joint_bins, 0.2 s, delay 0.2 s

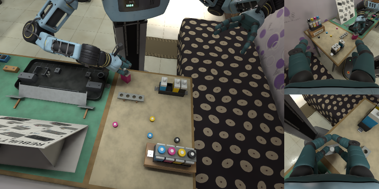R joints 6 57 -22 131 94 -81 27, 289 -116 103, -23 64 -73, 94 34 0, 0, tips 19 -6 130, 19 7 130, -19 15 131, -19 -13 131. L joints -2 53 28 114 -64 86 -138, 421 279 291, 32 -85 -41, -94 -35 1, 112, tips 19 66 131, 19 -66 131, -19 -66 131, -19 66 131. Torso joints 707. Base. Camera 785 -204 679, -48 17 -86, 29 96 3

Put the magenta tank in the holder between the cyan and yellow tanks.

138 125 128 132 130 124 141 0 128 128 128 128 128 128 128 128 128 128 128 128 128 128 128 128 128 128 128 255 128 128 128 128 128 128 128 128 128 128 128 128 128 128 128 128
